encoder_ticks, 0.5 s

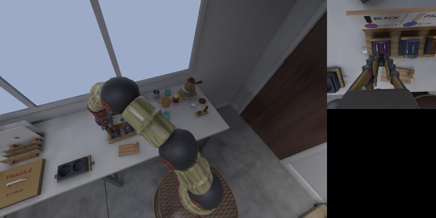R joints -29 37 19 82 0 42 32, 601 320 963, 0 0 -100, -5 -100 0, 16. Torso joints 324. Base. Camera 47 166 1807, 55 -25 -80, -41 -91 1
1715,2465,2269,2981,2046,2524,2414,16,324,0,0,2048

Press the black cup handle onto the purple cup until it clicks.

1715,2472,2272,2978,2046,2518,2415,9,324,0,0,2048
